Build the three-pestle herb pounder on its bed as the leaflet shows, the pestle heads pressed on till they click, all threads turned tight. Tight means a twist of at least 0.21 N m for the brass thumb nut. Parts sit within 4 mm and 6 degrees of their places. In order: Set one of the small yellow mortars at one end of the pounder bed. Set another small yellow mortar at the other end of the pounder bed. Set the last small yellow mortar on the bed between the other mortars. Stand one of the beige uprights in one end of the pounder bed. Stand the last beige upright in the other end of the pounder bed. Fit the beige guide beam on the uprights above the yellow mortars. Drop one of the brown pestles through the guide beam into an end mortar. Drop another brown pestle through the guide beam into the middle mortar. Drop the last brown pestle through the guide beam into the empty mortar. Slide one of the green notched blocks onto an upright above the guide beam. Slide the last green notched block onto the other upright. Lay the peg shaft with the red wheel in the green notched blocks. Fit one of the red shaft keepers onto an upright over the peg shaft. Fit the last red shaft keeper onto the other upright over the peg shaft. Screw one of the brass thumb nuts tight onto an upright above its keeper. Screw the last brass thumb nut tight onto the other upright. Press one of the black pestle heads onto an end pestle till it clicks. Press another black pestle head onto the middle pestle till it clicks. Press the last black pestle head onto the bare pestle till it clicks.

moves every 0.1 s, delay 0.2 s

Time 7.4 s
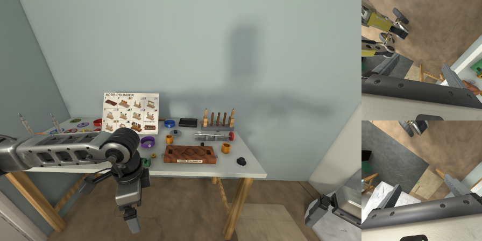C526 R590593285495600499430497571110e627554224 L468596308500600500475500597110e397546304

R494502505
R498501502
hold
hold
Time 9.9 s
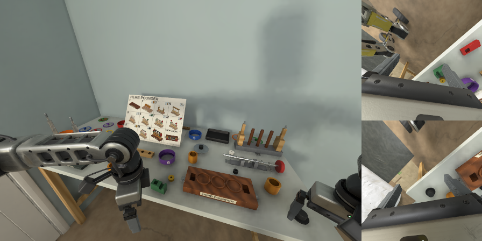C526 R585596289500600500429500571110e624556228 L468596308500600500475500597110e396546300

B551500501
B543500501
B533500501
B521500501
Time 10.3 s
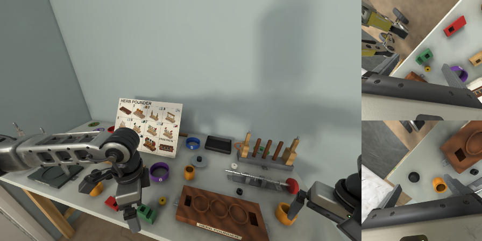C526 R585596289500600500429500571110e625556229 L468596308500600500475500597110e396546301

B509500501
B502500508
B499500523
R499500501 L499500500 B499500541
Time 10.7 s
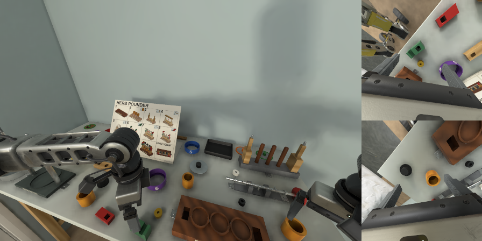C526 R585596289500600500429500571110e625556231 L468596308500600500475500597110e397546304

B500500555
B501500561
B501500558
B501500548
